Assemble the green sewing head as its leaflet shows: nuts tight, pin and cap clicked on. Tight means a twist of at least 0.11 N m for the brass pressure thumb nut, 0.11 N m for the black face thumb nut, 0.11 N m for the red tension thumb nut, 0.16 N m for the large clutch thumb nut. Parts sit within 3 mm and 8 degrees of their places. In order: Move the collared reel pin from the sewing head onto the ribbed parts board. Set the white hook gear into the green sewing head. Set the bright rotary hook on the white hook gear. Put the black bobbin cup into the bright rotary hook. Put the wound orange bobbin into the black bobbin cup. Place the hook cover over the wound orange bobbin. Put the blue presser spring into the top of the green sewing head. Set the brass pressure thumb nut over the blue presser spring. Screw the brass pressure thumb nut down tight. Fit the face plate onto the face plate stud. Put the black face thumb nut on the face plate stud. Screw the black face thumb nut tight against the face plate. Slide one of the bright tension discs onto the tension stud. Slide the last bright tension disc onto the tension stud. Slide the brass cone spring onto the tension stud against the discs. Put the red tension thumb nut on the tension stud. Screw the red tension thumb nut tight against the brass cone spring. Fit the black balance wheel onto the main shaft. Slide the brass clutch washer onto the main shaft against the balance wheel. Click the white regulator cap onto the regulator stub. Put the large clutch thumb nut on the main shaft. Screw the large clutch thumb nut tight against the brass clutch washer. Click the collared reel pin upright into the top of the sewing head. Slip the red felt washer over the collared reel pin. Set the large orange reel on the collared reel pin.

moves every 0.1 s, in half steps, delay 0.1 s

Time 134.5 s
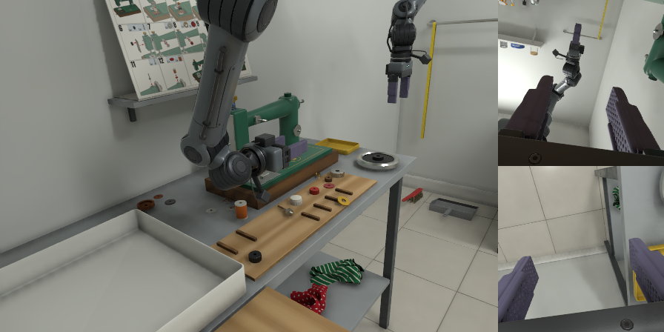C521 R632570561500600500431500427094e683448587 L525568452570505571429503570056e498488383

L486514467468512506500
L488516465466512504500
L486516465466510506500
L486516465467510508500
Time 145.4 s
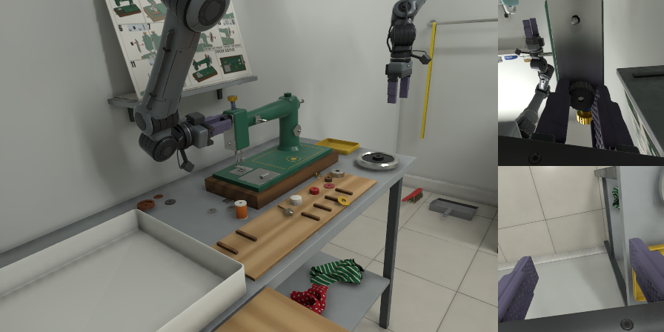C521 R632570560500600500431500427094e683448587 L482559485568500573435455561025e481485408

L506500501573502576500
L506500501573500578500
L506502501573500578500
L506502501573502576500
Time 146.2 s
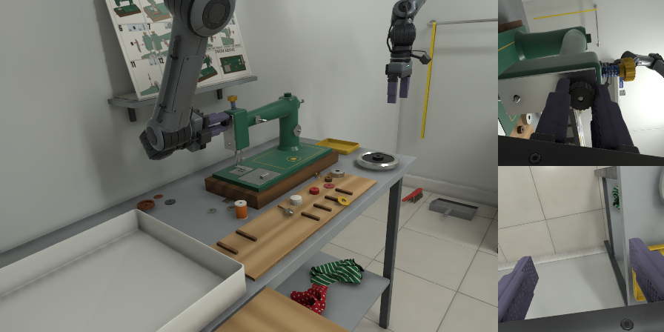C521 R632570561500600500431500427094e683448587 L482558486568500573537413466025e483489409

L506504501571502579500
L506504501573500578500
L504504502573500578500
L504504502573500578500
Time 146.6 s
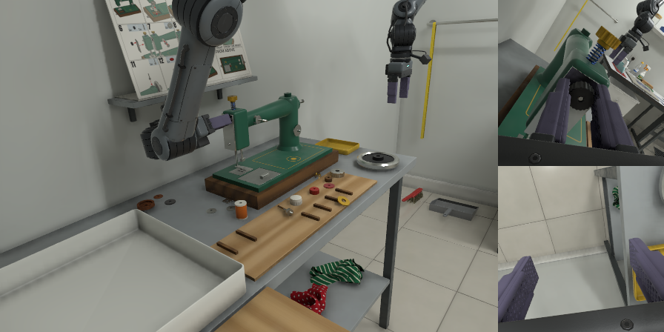C521 R632570561500600500431500427094e683448587 L482558485568500573571477434025e487494413

L504504502571500579500
L504504502571500579500
L504504500573500578500e520524518
L502504500568500573500
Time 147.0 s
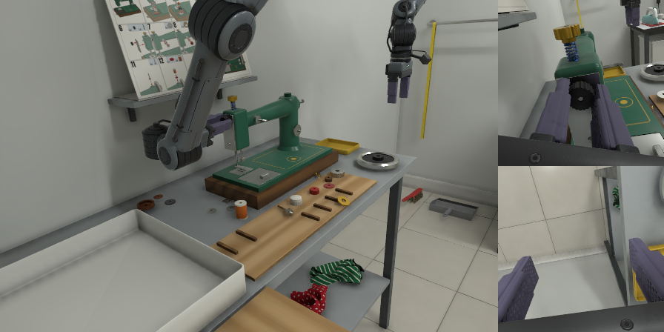C521 R632570561500600500431500427094e683448587 L482558485568500574561555443025e492500417

L502504500541500544500
L502504502512500515500
hold
hold
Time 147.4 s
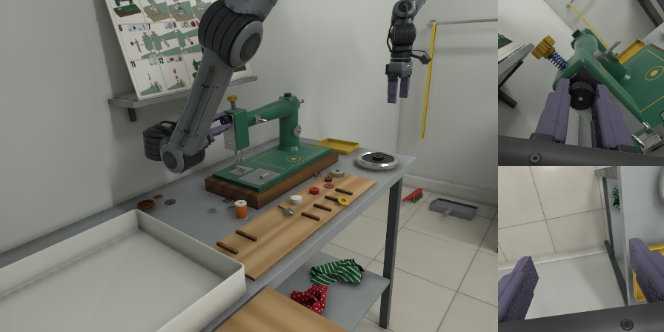C521 R632570561500600500431500427094e683448587 L482558485568500573543582461025e494502418

L502504500500500500510
L502504500500500500509
hold
hold
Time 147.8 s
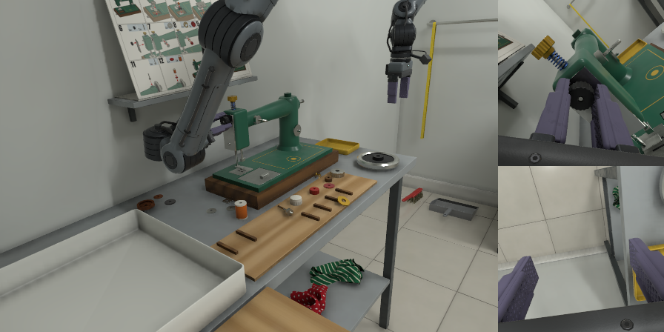C521 R632570561500600500431500427094e683448587 L482559485568499573543582461033e494502418

L500500502494500497500e492492497
L498498502468500469500e485484490
L498498500443500440500
L500500498433500427500
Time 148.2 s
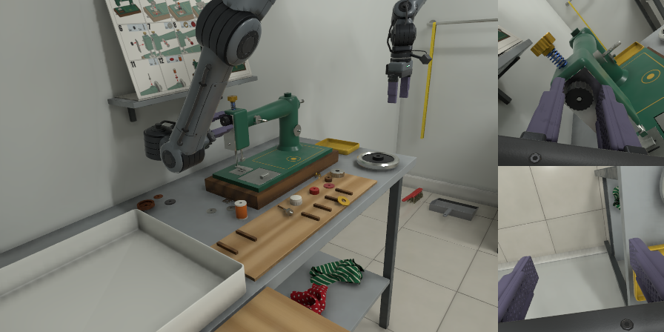C521 R632570561500600500431500427094e683448587 L482559486568500573555566449034e491499416

L500500500431500425500
L500500500430500427500
L500500500430500427500
L500502498429500425500
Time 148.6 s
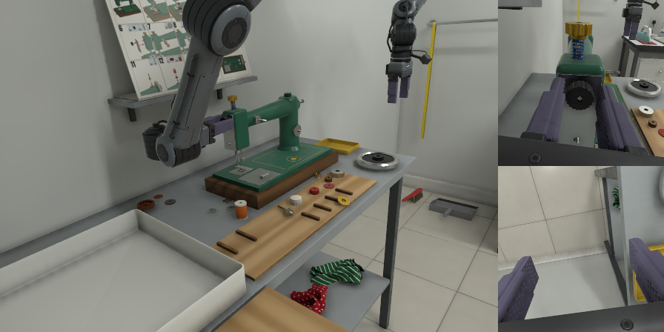C521 R632570561500600500431500427094e683448587 L483559486568500573573494432034e486493412

L500502498431500425500
L500500500432500427500
L498498500432500427500
L498500500430500427500
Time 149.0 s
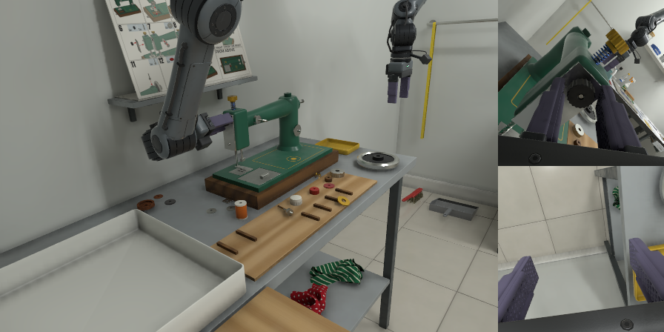C521 R632570561500600500431500427094e683448587 L483559486568500573548425455034e483489409

L500500500430500427500
L500500500432500427500
L500500500432500427500
L500500500432502427500
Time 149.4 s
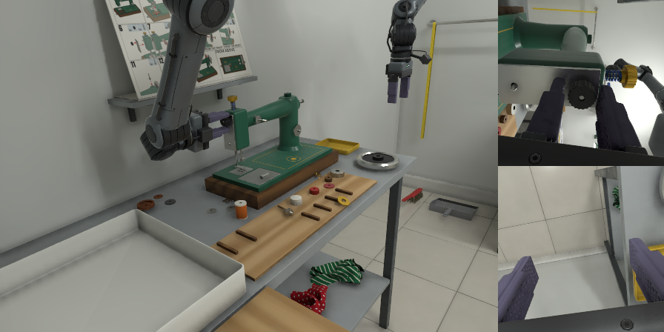C521 R632570561500600500431500427094e683448587 L483559485568500573495400504034e482486407

L500500500430502427500
L500500500430500427500
L500500500432500427500
L500500500432500427500
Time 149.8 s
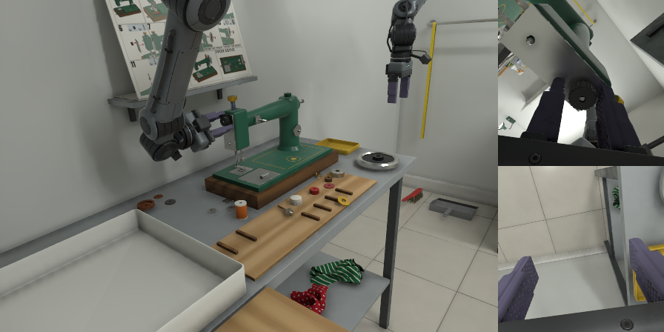C521 R632570561500600500431500427094e683448587 L482559485568500573445434551034e481485408

L500500502430500427500
L498500500429500425500
L500500498431500425500
L500500500432502427500
